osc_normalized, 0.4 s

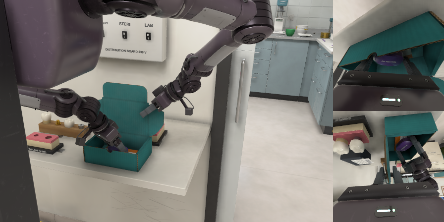R 498 -83 167, 0 77 -64, -100 -1 -1, 24. L 419 -4 42, 43 -25 -87, 50 87 0, 88. Base. Camera -463 -454 582, 89 27 -37, 30 -96 2

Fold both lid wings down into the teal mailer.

[-0.002, -0.004, -0.005, 0.000, 0.000, 0.000, 1.00, 0.003, 0.011, 0.138, -0.016, -0.008, -0.014, -0.61, 0.000, 0.000, 0.000]
